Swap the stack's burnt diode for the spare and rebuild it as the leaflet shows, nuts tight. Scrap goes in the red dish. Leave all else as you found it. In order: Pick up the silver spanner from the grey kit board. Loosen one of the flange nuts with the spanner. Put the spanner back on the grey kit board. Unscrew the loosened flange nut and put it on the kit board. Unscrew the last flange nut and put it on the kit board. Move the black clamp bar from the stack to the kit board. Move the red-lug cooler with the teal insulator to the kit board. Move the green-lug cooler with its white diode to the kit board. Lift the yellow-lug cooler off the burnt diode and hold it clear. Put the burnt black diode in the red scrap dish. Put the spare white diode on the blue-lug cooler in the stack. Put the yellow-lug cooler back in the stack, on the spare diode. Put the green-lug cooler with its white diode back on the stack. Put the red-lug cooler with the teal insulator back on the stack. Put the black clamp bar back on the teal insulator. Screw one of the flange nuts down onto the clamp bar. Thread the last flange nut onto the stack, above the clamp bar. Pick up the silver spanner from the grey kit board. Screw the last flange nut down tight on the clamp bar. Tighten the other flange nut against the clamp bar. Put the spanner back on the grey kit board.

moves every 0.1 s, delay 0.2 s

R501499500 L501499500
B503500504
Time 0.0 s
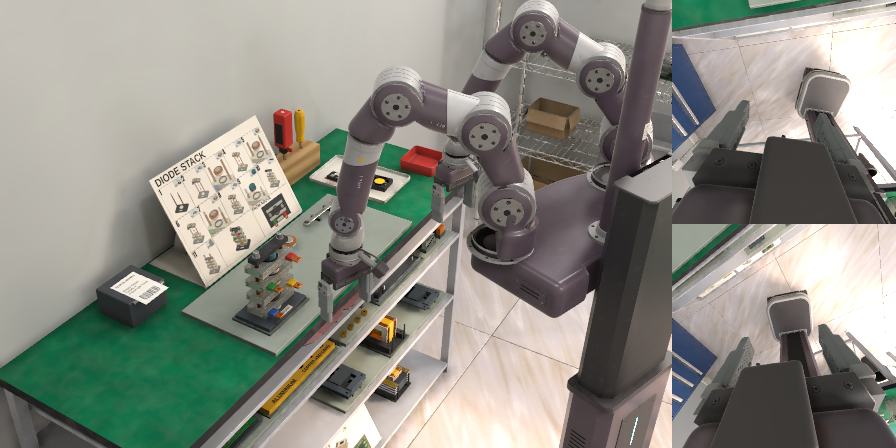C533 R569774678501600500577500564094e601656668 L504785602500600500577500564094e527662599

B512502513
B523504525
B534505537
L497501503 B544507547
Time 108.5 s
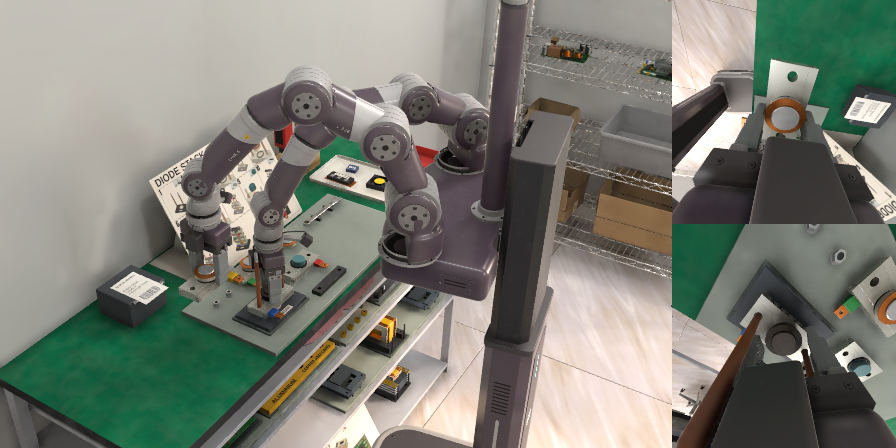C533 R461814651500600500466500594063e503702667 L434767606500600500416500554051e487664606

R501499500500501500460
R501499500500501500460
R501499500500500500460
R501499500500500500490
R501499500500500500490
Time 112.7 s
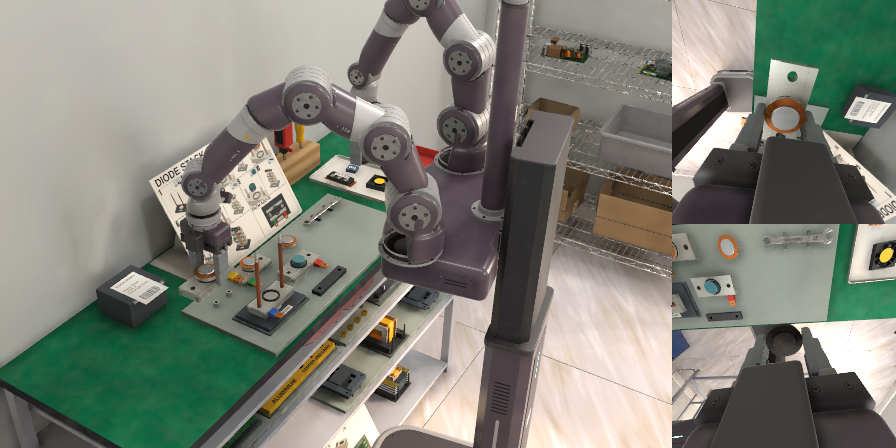C533 R519766732498600499548501588049e552651710 L434767606500600500416500554051e487664606

R534500547501513499500
R534501547502513499500
R534501547502513499500
R534502547501513499500
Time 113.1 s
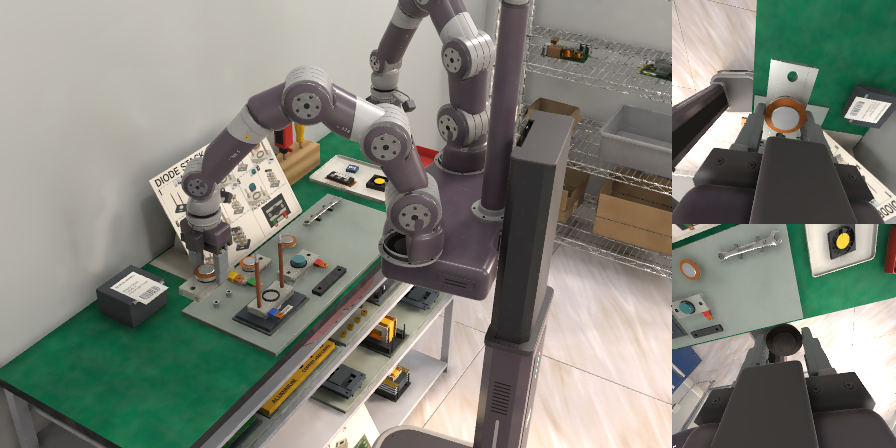C533 R532767752499600500564501577049e557653719 L434766606500600500416500554051e487664606

R533503547501513499500
R532505547502513499500
R532507547502513499500
R531508548501514500500
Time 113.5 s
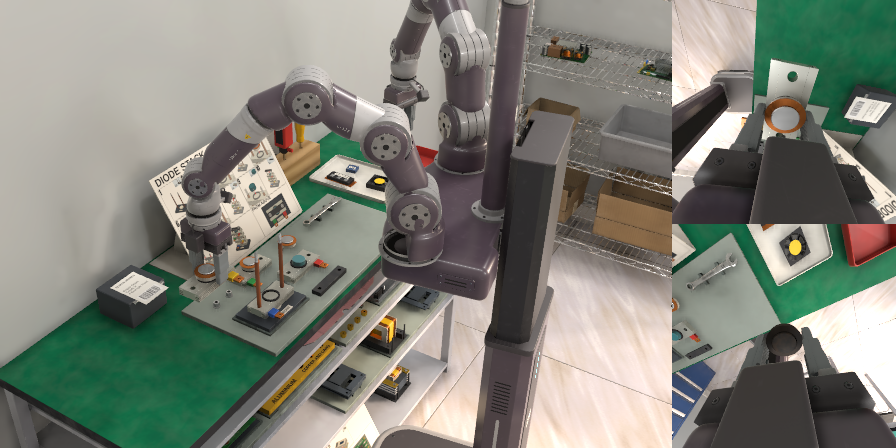C533 R546768772499600501577500564049e561657731 L434766606500600500416500554051e487664606

R529510548501514500500
R528512548502514499500
R526515548502515499500
R524519547502515500500
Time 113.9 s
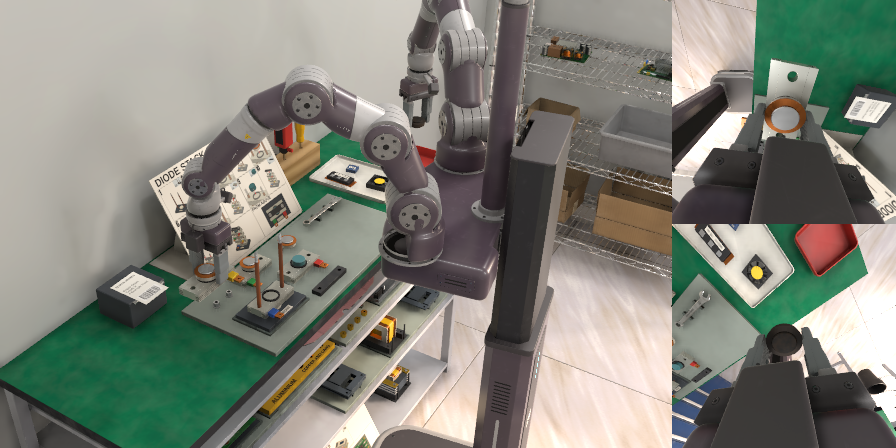C533 R558772792499600501588500547049e566666745 L434766606500600500416500554051e487664606

R520525546503514500500
R516530543503514500500
R509536539503514501500
R504540536503513501500
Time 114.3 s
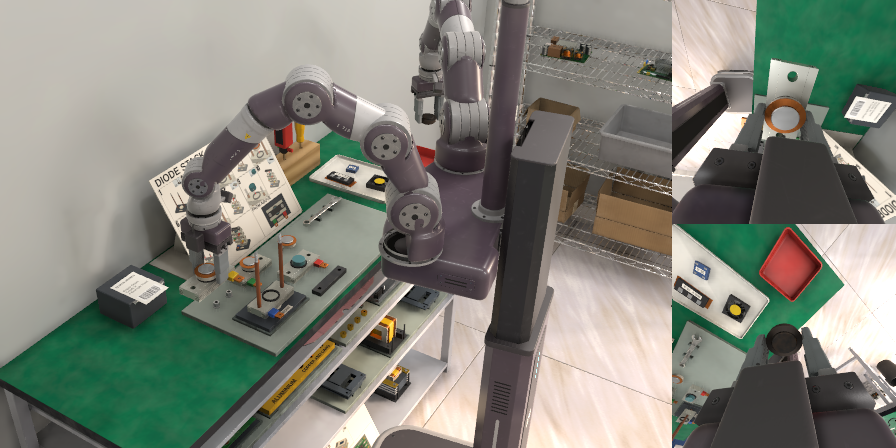C533 R566782812500600503596499527049e570681759 L434766606500600500416500554051e487664606

R501543532503512501500
R500541527503511501500
R500533517503507500500
R500523507502503500500
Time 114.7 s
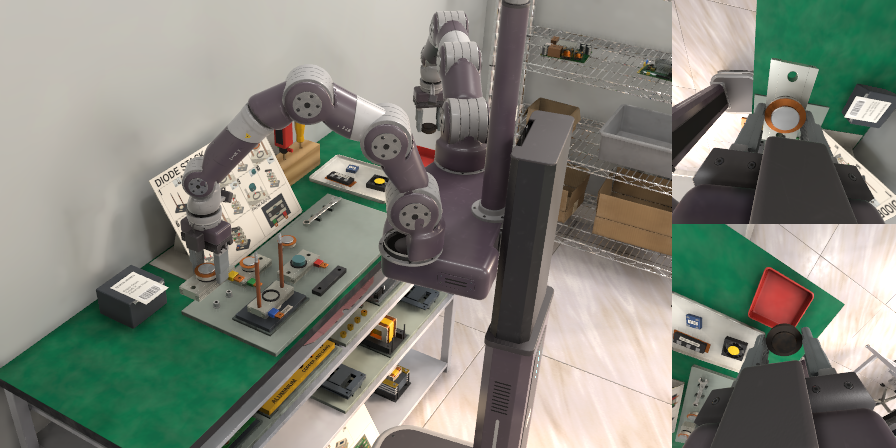C533 R568799826500600504600500509049e570703769 L434766606500600500416500554051e487664606

R500512501
hold
hold
hold
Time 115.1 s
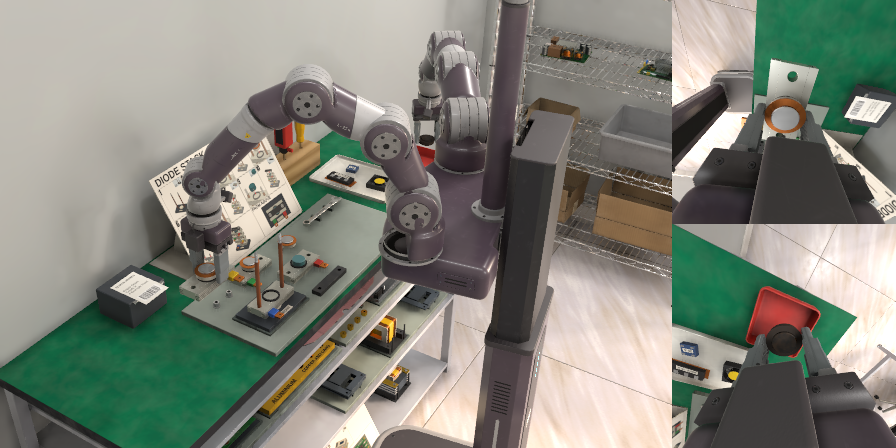C533 R567808830500600506600500504049e570709770 L434766606500600500416500554051e487664605

hold
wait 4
R500497498
hold
hold
